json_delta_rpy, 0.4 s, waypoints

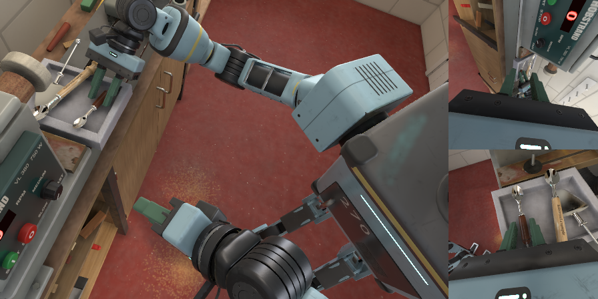R 469 -566 184, 60 36 -71, 59 -80 10, 26. L 500 -227 343, 30 -74 -60, 38 -49 79, 30. Camera 556 -113 798, -40 -30 -87, -84 50 22

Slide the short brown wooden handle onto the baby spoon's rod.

{"right": {"position": {"x": -17.8, "y": -8.5, "z": 22.4}, "grip": 0.33}, "left": {"position": {"x": -0.1, "y": -0.1, "z": 0.0}}}
